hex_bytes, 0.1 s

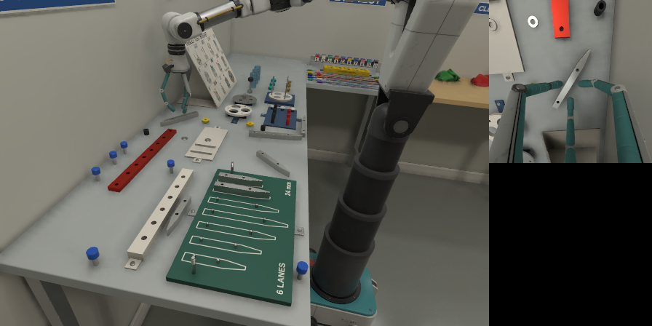R -221 424 1031, 0 100 0, -71 0 70, 37, tips 0 -25 199, 22 12 199, -21 12 199. Base. Camera 473, 4 54 84, 100 -7 0

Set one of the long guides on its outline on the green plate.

7FA7FD80180E803808C9B800800800800800800800800800800800800
